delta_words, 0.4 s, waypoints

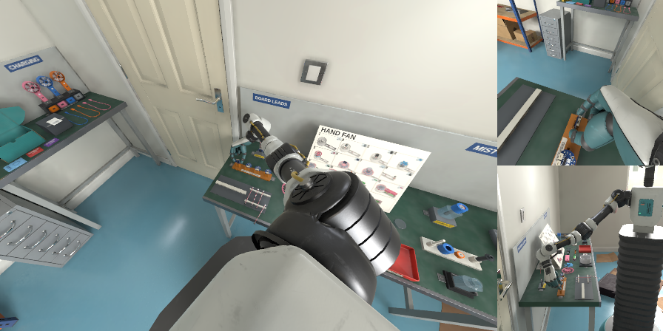R -59 683 564, -9 87 -48, -91 12 39, 17, tips 15 24 125, 15 69 125, 7 44 69, -10 41 61, -22 40 55. Base. Head -48 52. Camera 1540, 0 79 61, 100 0 0

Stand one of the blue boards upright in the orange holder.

R down 2 tipaway 0 close 15t500503500i501497499m500500500r500500500l500500500
